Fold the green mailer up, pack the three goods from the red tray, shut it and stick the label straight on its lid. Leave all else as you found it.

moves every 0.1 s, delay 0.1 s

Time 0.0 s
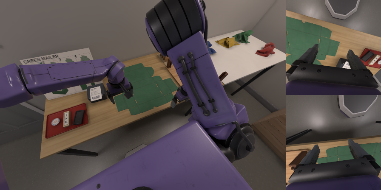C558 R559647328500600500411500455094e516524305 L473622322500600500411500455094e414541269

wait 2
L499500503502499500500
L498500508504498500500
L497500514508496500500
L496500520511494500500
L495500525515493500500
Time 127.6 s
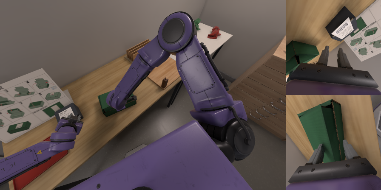C558 R462651329483592536541540418062e526539324 L404639302461564567419441509030e371570211

R502513496485500493500 L494503497497504508500
R501513498488499494500 L494503496496504508500
R500511499492499496500 L493502496496504508500
R500510500 L494502496496504508500
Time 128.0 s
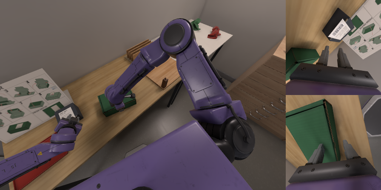C558 R463655327491598519543521412062e528544328 L402640301458562566426434515030e371570211

R500507500 L494503496496504508500
R500502500 L494503496496504508500
R500493501501500500500 L494503497496505508500
R501482501502500501460 L493503497496505509500
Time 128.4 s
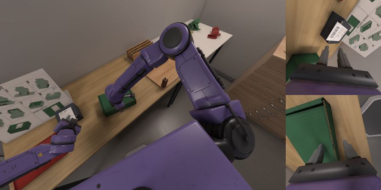C558 R462657328492598516544517412062e527546329 L400641299455561565434428522030e371570211

R502475504504497502460e513484498 L493502497497504509500
R504476507504493503460e519487501 L494501495497504509500
R506481511505487504478 L495501495497504508500
R508484515506483505500 L495502496496504508500
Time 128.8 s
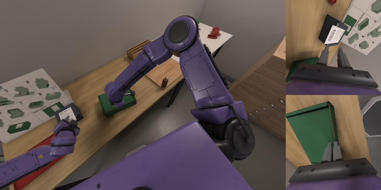C558 R463650328490598519547521414003e531542328 L398641298452559565443423529030e371570210

R508485517506480506500 L494503497496504508500
R509486518506480506500 L494503497496504508500
R509485518506480506500 L494502496496504508500
R510485517506480506500 L494502496496504509500
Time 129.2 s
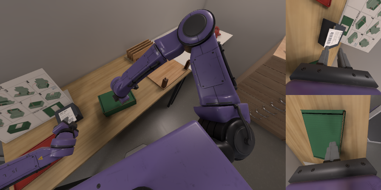C558 R466645334479595522562530428000e542539330 L396642297450557565453419535030e371570209

R509485517507480506500e538503504 L494502496496504509500
R509487516506481505500e537507504 L494502497497504508500
R506492511504487503500e525505502 L496501498498503505500
R503496506502493502500
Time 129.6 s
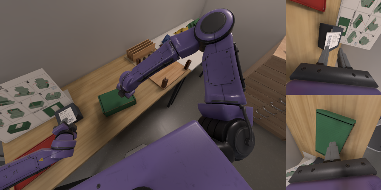C558 R469640340467592523575540447000e555540331 L394643295448555565463417541030e371570209

hold
hold
hold
R500500505 L500510500504500504500
